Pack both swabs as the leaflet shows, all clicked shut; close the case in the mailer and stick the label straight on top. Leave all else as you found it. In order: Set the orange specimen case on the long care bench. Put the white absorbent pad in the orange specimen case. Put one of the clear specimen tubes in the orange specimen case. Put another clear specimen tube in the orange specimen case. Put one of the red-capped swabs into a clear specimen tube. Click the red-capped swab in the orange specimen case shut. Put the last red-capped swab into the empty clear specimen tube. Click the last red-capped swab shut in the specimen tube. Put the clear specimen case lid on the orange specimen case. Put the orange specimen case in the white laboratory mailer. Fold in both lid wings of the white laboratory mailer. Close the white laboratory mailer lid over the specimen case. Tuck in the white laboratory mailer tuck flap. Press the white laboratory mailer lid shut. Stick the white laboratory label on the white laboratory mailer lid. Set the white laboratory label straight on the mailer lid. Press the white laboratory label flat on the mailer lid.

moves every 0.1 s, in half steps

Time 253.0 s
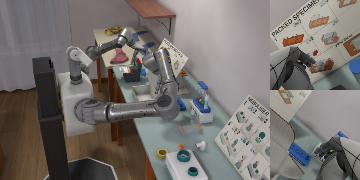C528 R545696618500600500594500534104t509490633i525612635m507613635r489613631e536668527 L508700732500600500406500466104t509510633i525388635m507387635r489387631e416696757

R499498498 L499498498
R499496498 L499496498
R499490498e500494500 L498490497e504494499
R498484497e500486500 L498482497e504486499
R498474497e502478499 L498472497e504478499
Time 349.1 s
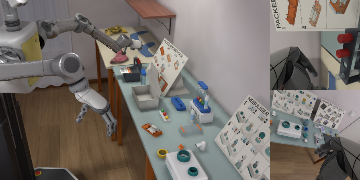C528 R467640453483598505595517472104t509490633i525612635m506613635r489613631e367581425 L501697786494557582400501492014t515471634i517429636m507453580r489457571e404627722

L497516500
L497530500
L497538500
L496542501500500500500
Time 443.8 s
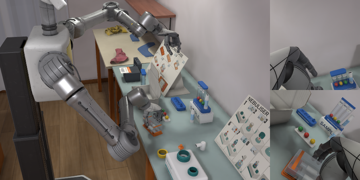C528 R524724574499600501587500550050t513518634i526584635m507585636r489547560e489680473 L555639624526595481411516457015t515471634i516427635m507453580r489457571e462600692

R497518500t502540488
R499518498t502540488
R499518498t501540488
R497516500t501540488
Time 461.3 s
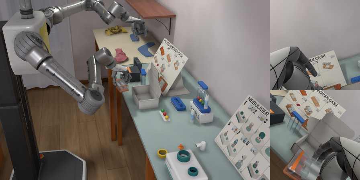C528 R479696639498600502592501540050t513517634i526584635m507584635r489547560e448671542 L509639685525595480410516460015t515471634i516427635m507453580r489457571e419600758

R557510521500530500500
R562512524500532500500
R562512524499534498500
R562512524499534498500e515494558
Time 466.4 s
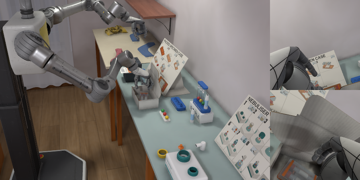C528 R512707649499600503600501496057t513514634i525586635m506587635r489544569e452670567 L509639686525595479410516460015t515471634i516427635m507453580r489457571e419600758

R490434438r500499503e511482450
R490438421e505484435
R489440409e502484427
R488442405e498482425
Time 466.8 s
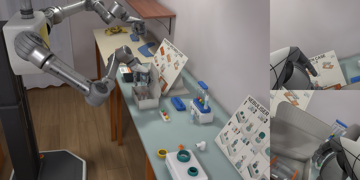C528 R511696635499600503600501496056t513514634i525586635m506587635r489544571e453667554 L509639685525595479409516460015t515471634i516427635m507453580r489457571e419600758

R489444409e495480427
R490446414e495478432
R492456427
R494468447
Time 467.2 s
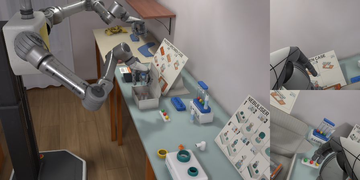C528 R509684616499600503600501496056t513515634i525586635m506587635r489544571e452663539 L509639685525595480410516460015t515471634i516427635m507453580r489457571e419600758

R496480471
R498490487
hold
hold
hold
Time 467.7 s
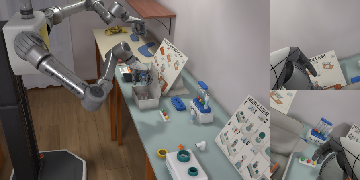C528 R509683614499600502600502496056t513515634i525586635m506587635r489544571e452662536 L509639685525595480410516460015t515471634i516427635m507453580r489457571e419600758

Ri500502501m500499500
Rt499495501i498508502m499489497
Rt497486501i495516501m499468477
Rt497479500i494518500m500463456
Rt497481498i493517497m501476457
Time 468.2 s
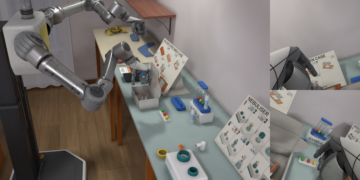C528 R509683614499600502600502496062t510501635i521603637m505555612r489544571e452662536 L509639685525595480410516460015t515471634i516427635m507453580r489457571e419600758

Rm501491473
Rm501499488
Rm500499493
Ri500504499
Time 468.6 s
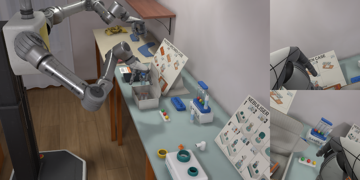C528 R509683614499600502600502496072t509490633i516608635m507547582r489544571e452662536 L509639685525595480410516460015t515471634i516427635m507453580r489457571e419600758

R498498497
R501492494e503490493
R505482489502496499500e506474481
R510470483506494498500e510458466
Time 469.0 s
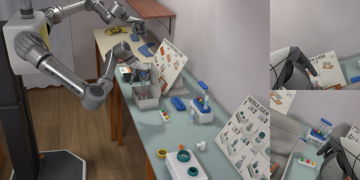C528 R510681613499600503600501497073t509490633i516612634m506547580r489544571e452660534 L509639685525595480410516460015t515471634i516427635m507453580r489457571e419600758

R514456475509492499500e509444451
R514442468513490501500e507426438
R510428463516490501500e502408427
R504418455518490502500e493398421
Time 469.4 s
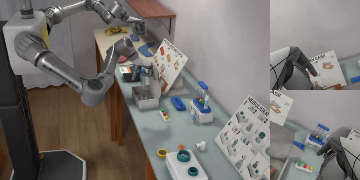C528 R513671608498599510600501504073t509490633i516612634m506547580r489544571e454645522 L509639685525595480410516460015t515471634i516427635m507453580r489457571e419600758

R496404454520490500500e481386415
R487396451524490502500e467378413
R477388450527494503500e455372417
R467382450530496503500e439376418
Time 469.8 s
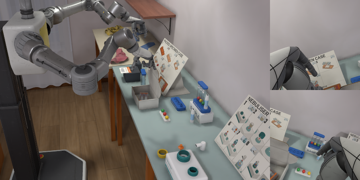C528 R511650598496597526599501510074t509490633i516612634m506547580r489544571e447620504 L509639685525595480409516460015t515471634i516427635m507453580r489457571e419600758

R456382453531498505500e426382428
R450380455532500504500e417392436
R446390460532502504500e410406444
R445394465532502504500e411420455
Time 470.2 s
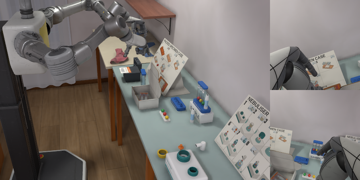C528 R502627590494589546599501511074t509490633i516612634m506547580r489544571e430597489 L509639685525595480410516460015t515471634i516427635m507453580r489457571e419600758

R447404471531504502500e411432463
R452418475528504502500e420448471
R460434479523504501500e436464480
R468448486517502500500e455476488
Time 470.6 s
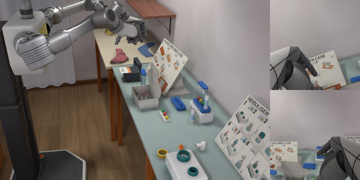C528 R492609585495578563600500508074t509490633i516612634m506547580r489544571e413585483 L509638685525595480410516460015t515471634i516427635m507453580r489457571e419600758

R480466492513502501500e471484494
R490482497
R496494501
hold
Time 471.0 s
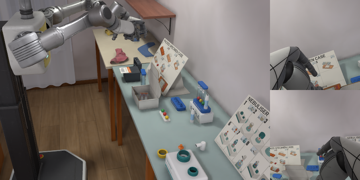C528 R490604584496574567600500507074t509490633i516612634m506547580r489544571e408583481 L509639685525595480410516460015t515471634i516427635m507453580r489457571e419600757

hold
R496498501
hold
hold
R495498504
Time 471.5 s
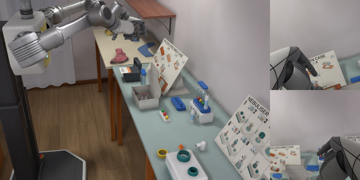C528 R490605584495574567600500507074t509490633i516612634m506547580r489544571e408583481 L509638685525595480410516460015t515471634i516427635m507453580r489457571e419600757

hold
hold
hold
L497500502
L498508504496500501500
